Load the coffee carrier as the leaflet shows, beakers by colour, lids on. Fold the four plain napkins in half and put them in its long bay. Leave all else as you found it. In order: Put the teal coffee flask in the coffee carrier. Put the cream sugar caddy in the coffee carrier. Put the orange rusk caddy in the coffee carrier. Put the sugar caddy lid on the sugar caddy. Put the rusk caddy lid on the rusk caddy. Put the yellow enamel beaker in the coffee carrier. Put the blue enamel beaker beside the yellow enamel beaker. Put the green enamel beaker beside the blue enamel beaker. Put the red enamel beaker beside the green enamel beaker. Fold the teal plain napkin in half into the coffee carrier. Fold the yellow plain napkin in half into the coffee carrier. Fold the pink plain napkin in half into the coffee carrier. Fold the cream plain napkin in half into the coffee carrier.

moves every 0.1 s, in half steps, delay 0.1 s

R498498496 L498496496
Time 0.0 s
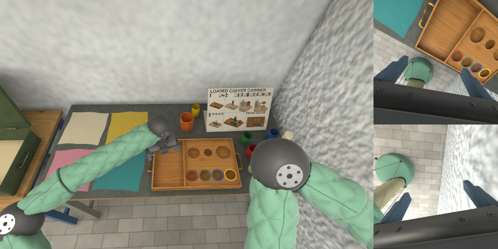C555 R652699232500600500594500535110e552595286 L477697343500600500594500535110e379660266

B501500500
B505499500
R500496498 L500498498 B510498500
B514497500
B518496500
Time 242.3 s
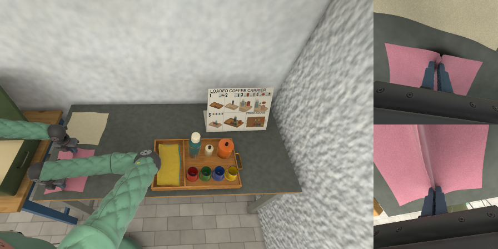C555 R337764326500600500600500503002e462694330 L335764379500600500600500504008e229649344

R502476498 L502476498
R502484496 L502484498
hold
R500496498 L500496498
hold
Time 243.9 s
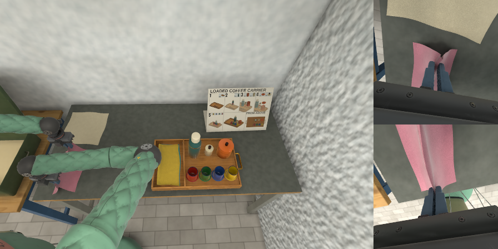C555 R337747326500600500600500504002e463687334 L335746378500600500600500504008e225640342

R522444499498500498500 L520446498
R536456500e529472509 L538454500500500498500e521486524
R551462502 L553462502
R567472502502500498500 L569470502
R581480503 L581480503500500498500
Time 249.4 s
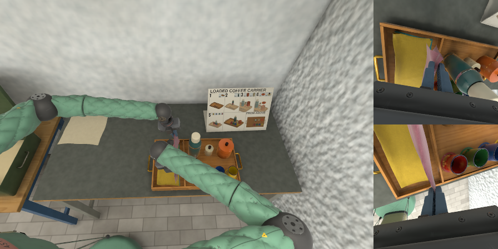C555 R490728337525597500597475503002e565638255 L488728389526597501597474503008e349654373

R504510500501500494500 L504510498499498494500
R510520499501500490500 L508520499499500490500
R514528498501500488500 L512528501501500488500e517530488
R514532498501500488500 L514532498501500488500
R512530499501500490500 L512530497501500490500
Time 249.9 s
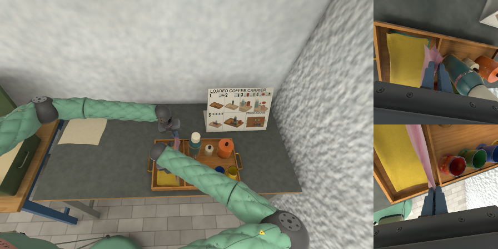C555 R493733337532595501595468503002e564641257 L491733389532595501595468504008e349659371

R508526499501500492500 L508526497
R506524499501500494500 L506524497499500494500
R500522498501500494500 L500522498499500494500
R494520497 L492520499501500494500
R484518498499500494500 L486516498501500494500
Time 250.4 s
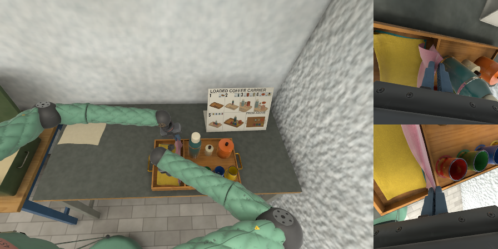C555 R495741337538592502592462503002e563644260 L493741389538593501593462504008e348665370

R480514498499500494500e486512534 L479516496501500494500
R474514499501500492500 L474514499501500492500
R474512499501500492500 L474512499501500492500
R471514495501500490500 L471512497499500492500e477520497
R471512497501500490500 L471512495499500492500e475518497
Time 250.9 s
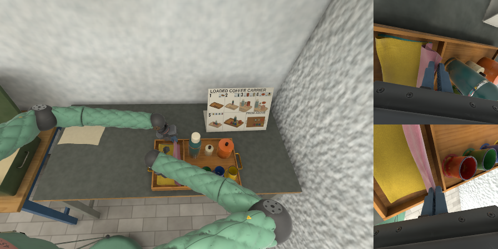C555 R490745337544590502590456503002e559648268 L488745389543590502590457503008e340669370

R471514497501500490500 L469514496501500490500
R471516497499500490500 L471514495501500490500
R471518495499500490500 L471514497501500490500
R471516497501500490500 L471516497501500490500
R471516497501500490500 L471518495499500490500
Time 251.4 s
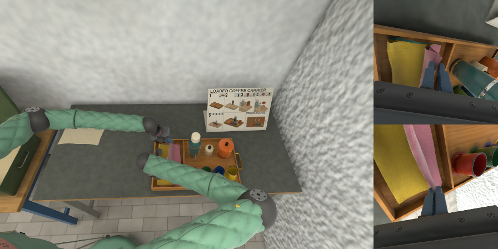C555 R483750337551586502586449503002e553654277 L481750389551586502586449503008e329674369

R471518497501500490500 L471516497501500490500
R471518497501500492500e470522540 L471516497501500490500
R471518497501500490500 L471520497501500490500
R471518497501500490500 L473518497501500490500e477520491
R471518497501500490500 L473518497501500490500
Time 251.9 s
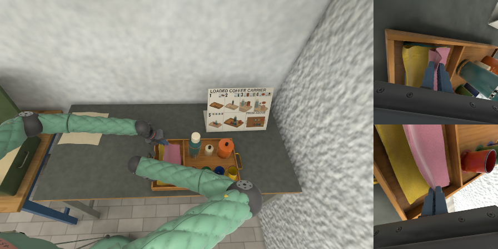C555 R476755336559581502581441503002e546660286 L474755388558581502581442503008e320680367

R473516497501500492500 L473516497499500490500
R475516497501500492500 L475516495499500492500
R482512498499500494500 L480510498501498494500
R486508498500500496500 L485508496502500496500
hold
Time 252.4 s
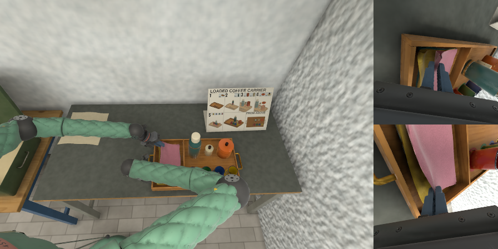C555 R470760336564577502577436503002e541665292 L468760388563577503577436503008e313684365

R498498498500500498500
hold
hold
R496496498500500500515 L498496498500500498509
hold
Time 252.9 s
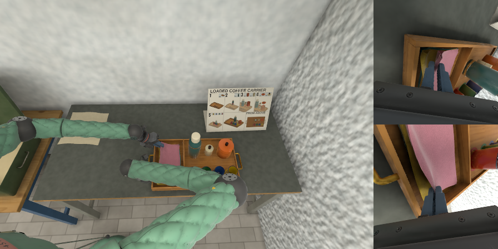C555 R470760336565576502576435503002e540666292 L468760388564577502577436503008e312684365

L498496498
R498496498 L498494498
R494490499 L492490499
R486484498500500502500 L486484498
R477478497 L478478499500500502500
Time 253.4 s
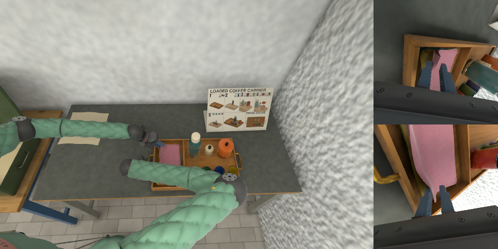C555 R469759336564577502577436503017e540666292 L467759388565576502576435503017e311684365

R473472497500500504503 L475472497500500504503
R470466498501500506500e495488513 L471464495501500506500e491474513
R468460498501500510509 L467460496499500510506
R466452498500500514500 L463454496500500516500
R463448496498500520508 L463448496499500522508
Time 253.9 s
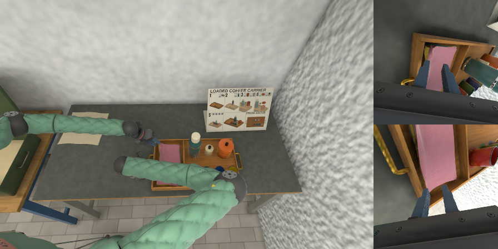C555 R462750336558581502581442502026e540663294 L460750388559581502581441503026e305677368

R463444496499500526500 L465442496499500526500
R469446496499500528506 L469444496499500528506e519440526
R475452497499500526500 L473450497499500526500e525444523
R482464498498500520500 L479464496498502520500e526458517
R488480499499500512500 L488480499497502512500
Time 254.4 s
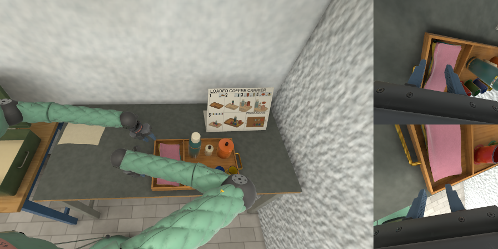C555 R455738335539592502592461503040e546658288 L453738387540592502592460503040e307662374

L494492499
hold
hold
R490496503 L490496501
R481496506 L481496506502500502500
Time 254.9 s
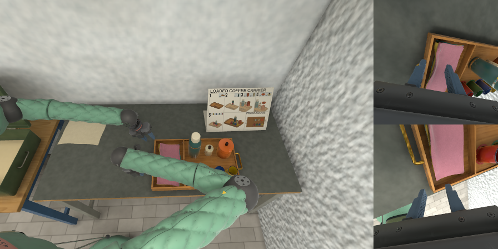C555 R454738336537593502593463503040e546658288 L452738388538593501593462503040e307661374

R462498517500500502500e478506535 L464498516500500504500
R444498525501500506500e463512547 L449498526501500506500
R428498537499502508500e452518556 L428498537501500508500
R414500542499502508503e443524563 L416498542501502508503
R405500545501502508500e433528566 L407500545499502508500
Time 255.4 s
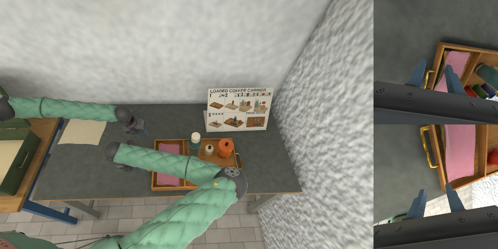C555 R440738343533595501594467503040e536662300 L438738395533594501594467503040e298658374

R401498546501502510500e429528565 L403500548499502510500
R401498546501502510500e429524563 L403496548499502510500
R405500545501500510500 L407498547501502510500
R403500548501500510500 L405498547501500510500e457486493
R403498548499502510500 L407498547499500510500e461486492
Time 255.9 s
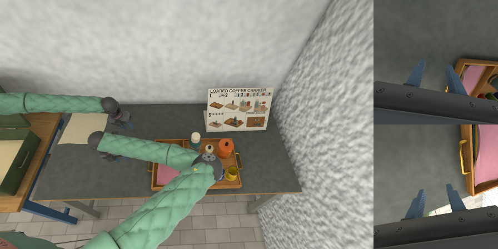C555 R415739356525597501597475501043e519668315 L414738408525597501597475501043e282653372

R401498548501502510500 L407498547499502510503e463486492
R401500548501502510503 L405498547501502510500e463492490
R403500546501500510500 L405496547501502510500e467490492
R405498545501500510503 L407498547499500510504e471490491
R405498547501502510500 L407498549499500510500e475490493
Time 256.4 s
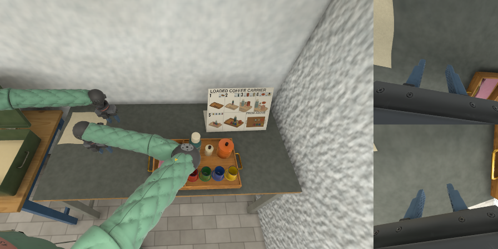C555 R389739369517599500599483500047e498673327 L389738421517599500599483500043e269648369

R409498547501502510500 L411498545501502510500e477494493
R405498547501502510500 L407498547501502510500e477492493
R405496547501502510500 L407496547501502510500
R405498547501502510500 L407496547501502512500
R407500545501500510503e410510525 L409498547501502512500
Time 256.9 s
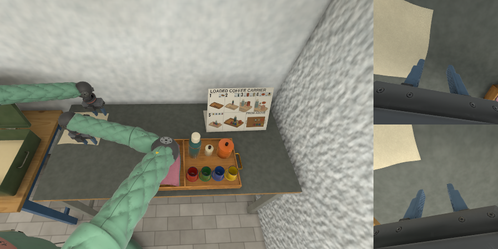C555 R365739382509600500600491498047e477676335 L365739434508600500600492498047e260644366

R407500545501500510500e408506525 L411498547499500510500
R411504545501502510500e408506521 L415502544499500508503
R418512542501502508500 L420510542501500508500
R430518538501500506500 L430516538501502506500
R441528533502500504500 L443526533
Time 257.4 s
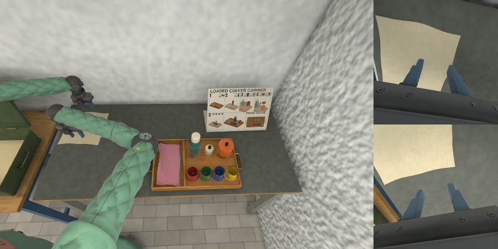C555 R342742394502600499600498497050e456677340 L343741446501600500600499497050e255643363

R451532530502500504500 L451532530500500504500e519518506
R462532523 L463532525
R474526517 L474524519
R481520510 L483518510502500500500
R489510505 L489508505
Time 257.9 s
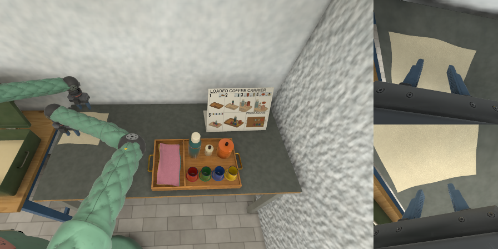C555 R333750400501600500600499497050e444680340 L334749452500600500600500497050e255646363

R496502500 L494502501
L500498498
hold
hold
hold
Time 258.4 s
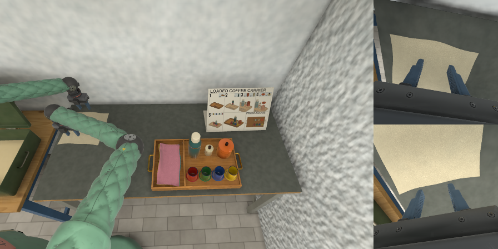C555 R332751400500600500600500497050e443681340 L333750453500600501600500497050e255647363

hold
L504496498
R506496497
L505496495
L504496496
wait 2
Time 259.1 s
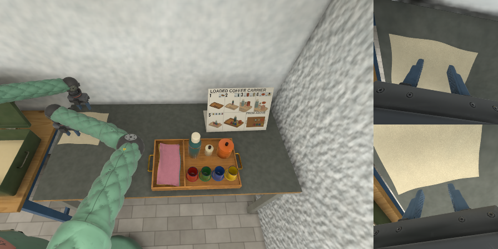C555 R333751400500600500600500497050e443681340 L334750452500600501600500497050e255647363

R500504496 L500504498
R500512496e480502498 L500512498
R500526498e475508497 L500526500
R500536500e473514493 L500536502
R500544498e473522491 L498546500
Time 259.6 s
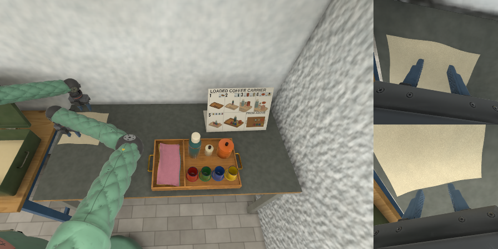C555 R332756400500600500600500497050e442682339 L334756453500600500600500497050e257649363

R502542500500502500500e473520491 L500544500
R500538498e473520489 L500540500498500500500
R500534498e473516489 L502532500
R500528496 L500528498
R502524498 L500524496
